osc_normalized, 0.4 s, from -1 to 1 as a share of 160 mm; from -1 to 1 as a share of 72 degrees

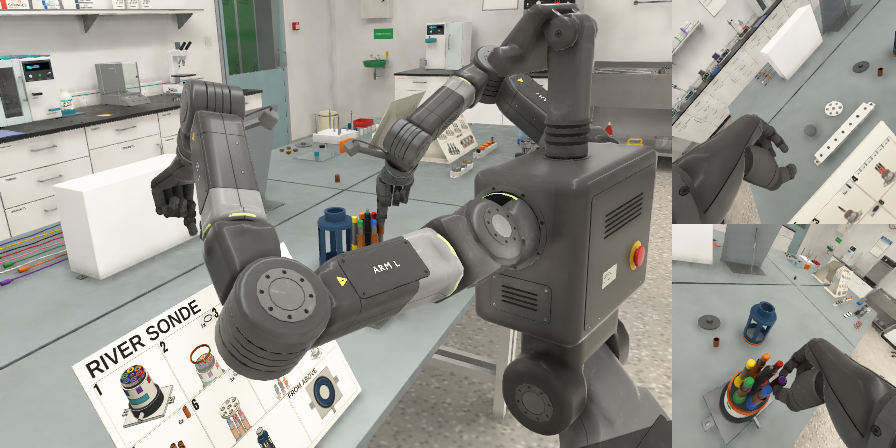R 412 -14 222, 12 9 -99, 70 -71 2, 4, tips 15 34 124, 15 61 125, 7 45 64, -10 42 57, -21 41 52. L 382 440 332, 0 0 -100, -100 0 0, 9, tips 15 -30 124, 15 -65 125, 6 -43 74, -10 -40 66, -22 -39 60. Base. Camera -345 830 626, 69 -64 -34, -69 -72 -3

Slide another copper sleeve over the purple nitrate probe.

[0.000, -0.002, -0.083, 0.005, -0.007, 0.000, 0.99, 0.000, 0.000, 0.000, 0.000, 0.000, 0.000, 0.000, 0.000, 0.000, 0.000, 0.000, 0.000, 0.000, 0.000, 0.000, 0.002, 0.001, -0.001, 0.000, 0.000, 0.000, 0.80, 0.000, 0.000, 0.000, 0.000, 0.000, 0.000, 0.000, 0.000, 0.000, 0.000, 0.000, 0.000, 0.000, 0.000, 0.000, 0.000, 0.000, 0.000]
